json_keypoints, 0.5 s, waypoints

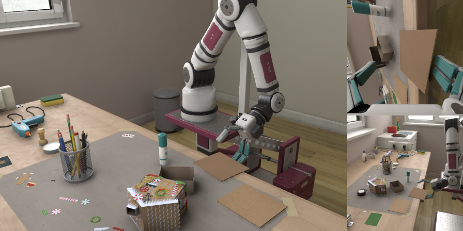R 530 350 36, 84 -9 -54, -53 5 -84, 120. Camera 1240 943 546, -59 -71 -37, -76 65 -4
{"arm": {"points": [428.8, 360.8, 100.2, 566.8, 346.8, 94.9, 492.4, 354.2, -23.0]}}

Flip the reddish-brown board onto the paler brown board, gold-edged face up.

{"arm": {"points": [414.3, 362.6, 84.5, 550.8, 348.9, 105.4, 500.2, 353.8, -24.1]}}
